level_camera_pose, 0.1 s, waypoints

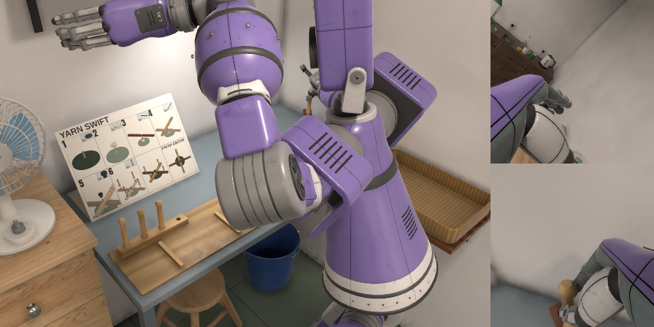R 263 865 1699, -38 83 42, 72 -2 69, 3, tips 15 34 124, 16 59 125, 7 45 63, -10 43 55. L -236 229 736, -76 20 62, 62 -6 78, 96, tips 15 12 123, 21 -106 124, 4 -106 125, -13 -107 122. Base. Camera 1014, 0 57 82, 100 0 0
R566716675462583542572498569003t500500500i500500500m500500500r500500500 L441557434424520562562494578096t500500500i500500500m500500500r500500500 B500500500

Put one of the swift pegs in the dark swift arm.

R566717675462583542572498569000t501512496i502488496 L441557434424520562562493578096
